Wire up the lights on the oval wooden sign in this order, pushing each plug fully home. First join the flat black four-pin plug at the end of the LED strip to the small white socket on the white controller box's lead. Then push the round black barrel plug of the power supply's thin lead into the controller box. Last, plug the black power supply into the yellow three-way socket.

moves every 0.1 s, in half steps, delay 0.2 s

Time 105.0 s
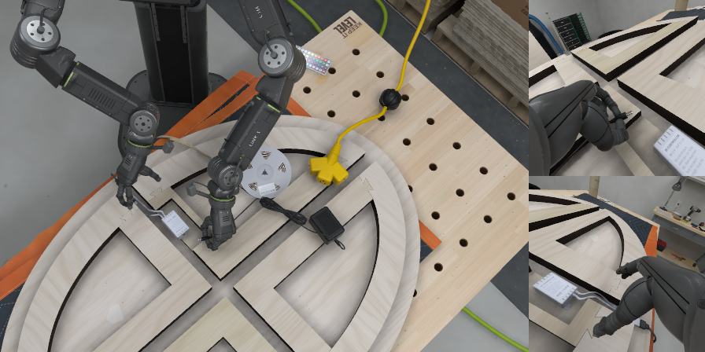C567 R445888401527593474430500429081t512490603i520589604m505590605r492534555l482532550e388819463 L485899373459590483459498591002t515474591i516456592m505462555r491465548l482465544e527829463

L498498504
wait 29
Lt500498499i501505496l500500501
hold
hold
hold
hold
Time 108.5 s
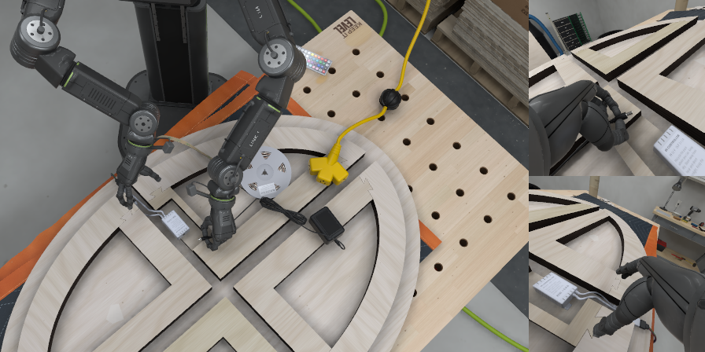C567 R445888401527593474430500429081t512490603i520589604m505590605r492534555l482532550e388819463 L485899373459590483459498591002t515474591i517457591m505462555r491465548l482465544e527829463

hold
hold
hold
hold
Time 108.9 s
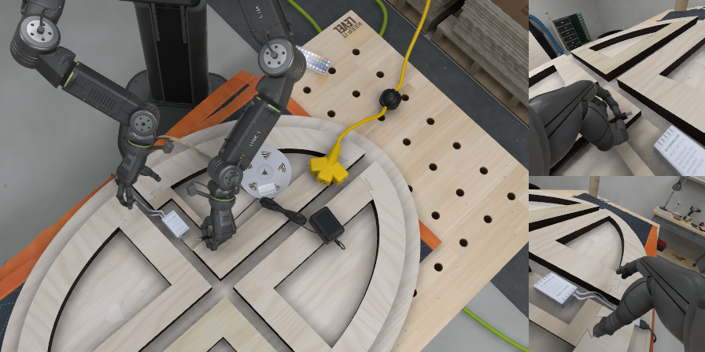C567 R445888401527593474430500429081t512490603i520589604m505590605r492534555l482532550e388819463 L485899373459590483459498591002t515474591i517457591m505462555r491465548l482465544e527829463

hold
hold
hold
hold
Lt501497499i500504498
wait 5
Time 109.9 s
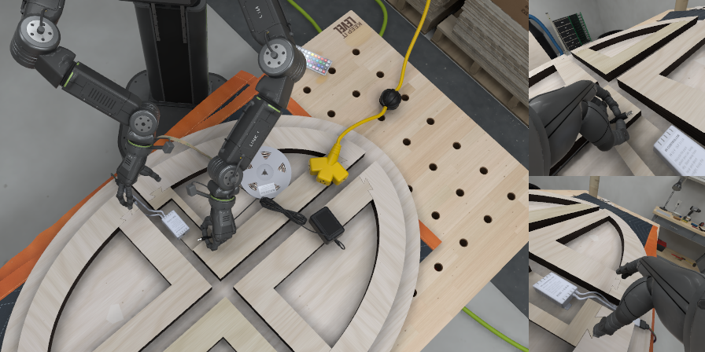C567 R445888401527593474430500429081t512490603i520589604m505590605r492534555l482532550e388819463 L485899373459590483459498591002t515475591i517457591m505462555r491465548l482465544e527829463

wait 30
Lt501496498i500503498
hold
hold
hold
hold
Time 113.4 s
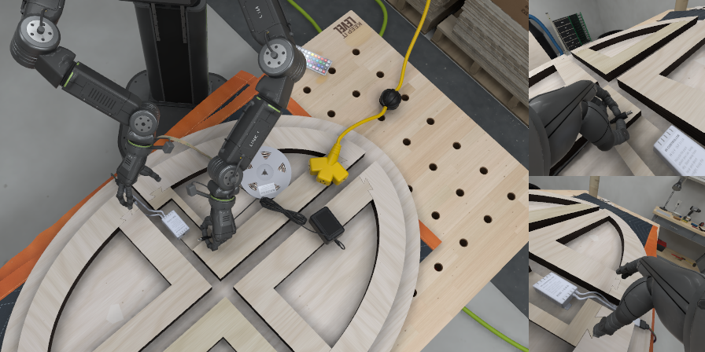C567 R445888401527593474430500429081t512490603i520589604m505590605r492534555l482532550e388819463 L485899373459590483459498591002t515474591i517456591m505462555r491465548l482465544e527829463

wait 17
L498496504
R498496504e504500500 Le494502498
Re502506502 Le498508498
Re500512502 Le500514500
Re498520504 Le504520502
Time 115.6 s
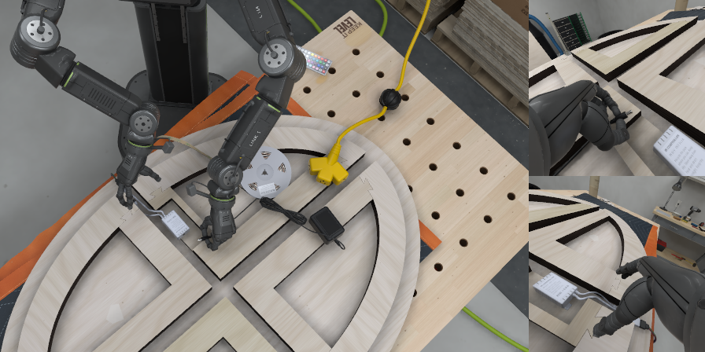C567 R445888401527593474430500429081t512490603i520589604m505590605r492534555l482532550e388819463 L485899373459590483459498591002t516474591i517456591m505462555r491465548l482465544e527829463

Re498520504 Lt499497498e504522502
R498500502
Re498520502 L498498504e502520502
R500500502 Le498516498
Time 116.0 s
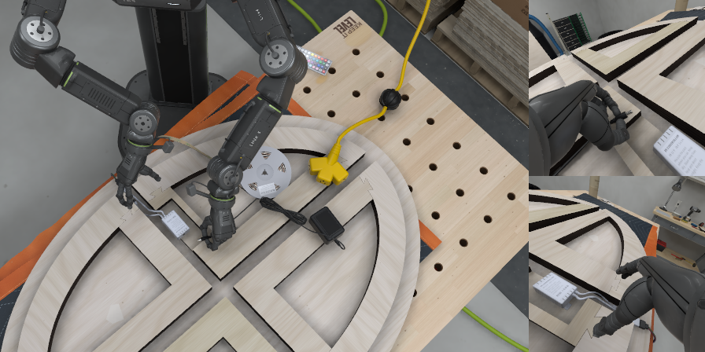C567 R445888401527593474430500429081t512490603i520589604m505590605r492534555l482532550e387821464 L485899373459590483459498591002t516474591i517456591m505462555r491465548l482465544e529831463

L498500504
hold
hold
hold
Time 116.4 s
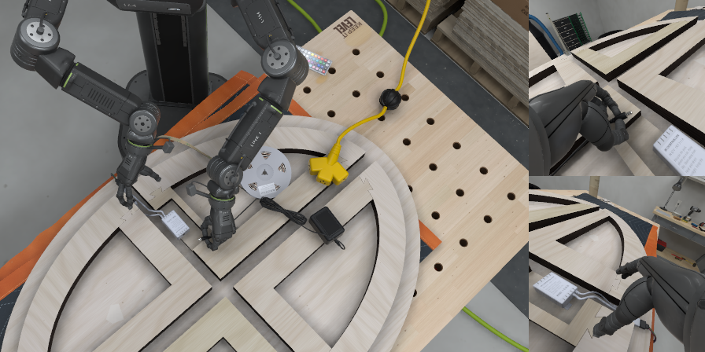C567 R445888401527593474430500428081t512490603i520589604m505590605r492534555l482532550e387823465 L485899373459590483459498591002t515474590i517456591m505462555r491465548l482465544e529833464

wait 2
R502498500500502500500t500503501i500499500m500498500 L496492504
R504498496t500512501i500494501m500492500 L496486504
R508498494500504502500t500517502i500489501m500487501 L494484502496508500500
R508498492500504502500i500486500m500487500 L494490502492516500500
R508498492500504502500t500511500i500488500m500488500 L494496502488528499500
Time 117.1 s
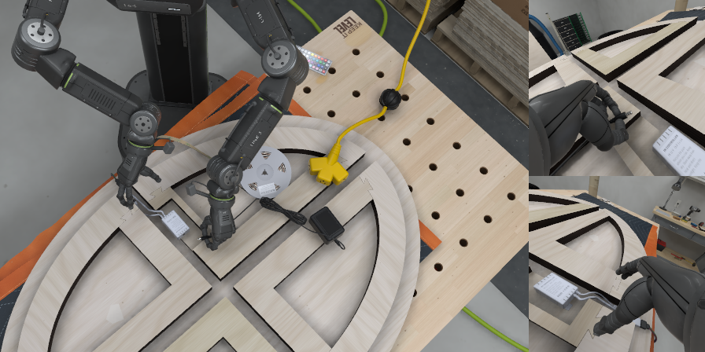C567 R445888400527593474430500429081t512493604i520587605m505587605r492534555l482532550e388823464 L485898373459590483459498591002t515474590i517456591m505462555r491465548l482465544e530833464

R508500490500504500500t500503500i500490500m500490500 L494498504484536499500
R508500492500504500500t500503499i500495500m500495500 L492498504482542499500
R508500492t500501500i500499500m501500500 L490500504480544499500
R510500490500502500500t501507500i500498500m500498500r500500499 L488500503480544501500i500505498
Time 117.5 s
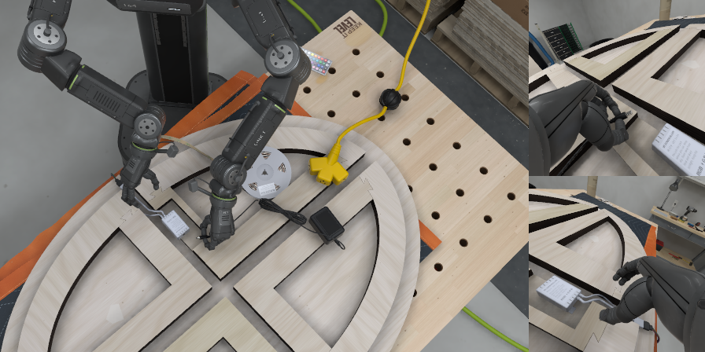C567 R447888399525593474428500430052t512508605i520572605m505573605r492534555l482532550e391824464 L484897373458589484468502595002t515474590i517456591m505462555r491465548l482465544e532834465

R517500489t500501500i500499500m500498500r500500501 L488500503480544501500t501496498i501506497l500500499
R529502479t500505500i500497500m500497500r500500499 L488498501478542501500t501495498m500500499r500499499
R541504470t500498500i500499500m500499500r500500501e558538497 L488498501478542499500t501494498i501507496
R552508462e572556497 L490498502478544499500t501493497i500508495
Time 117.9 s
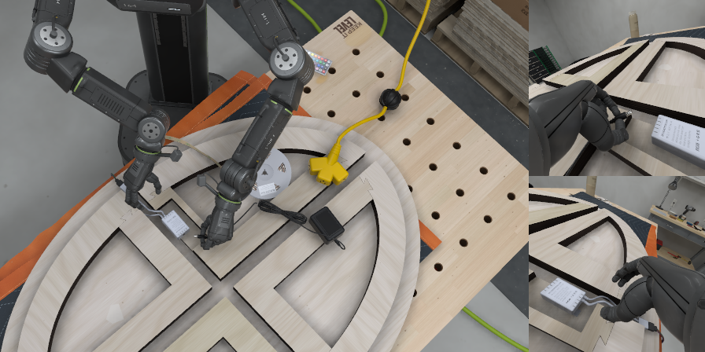C567 R449888397525593474427500432043t513513605i520568605m505568605r492534555l482532550e394825464 L482897373453587486496514599002t515474590i516456591m505462555r491465548l482465544e534838466

R554510460t500498500i500501500e576562504 L492500502478544499500t501492497m500500499
R546512466 L492500504478544501500
R535514474 L490500504478544501500
R525518481 L488500503478544501500
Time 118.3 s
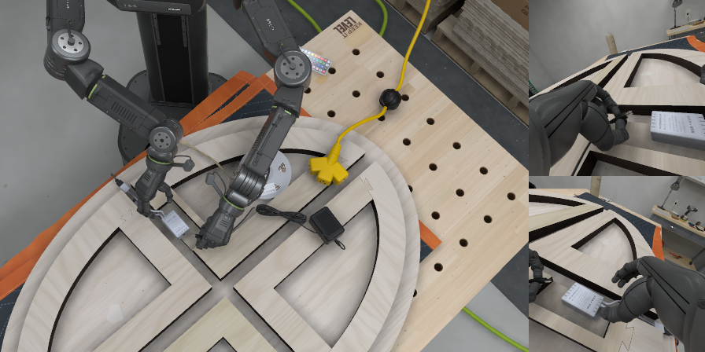C567 R457889390524593474427500432044t513511605i520567605m505567605r492534556l482532550e405832464 L480897372451586488521525595002t515474591i516457591m505462553r491464547l481465543e535850467

R517524487 L486500503478544499500
R510528490e538554510 L488500503480542499500
R506528494 L488500503482536499500
R500522498 L490498504488524501500
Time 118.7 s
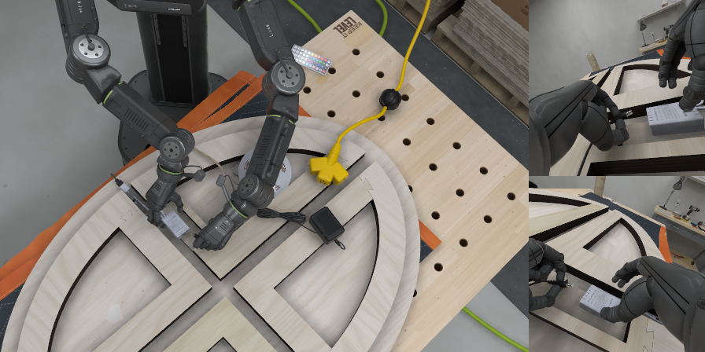C567 R463893386524593474427500432044t513511605i520568605m505567605r492534556l482532550e414838465 L479898372448585490543536583002t515474591i516457591m505462553r491464547l481465543e529860467

hold
L496496506t500493497i501506496r500500499l500500499
Lt500496498i501504497
L498496506500500498500t500497499i501503498r500501500l501500500
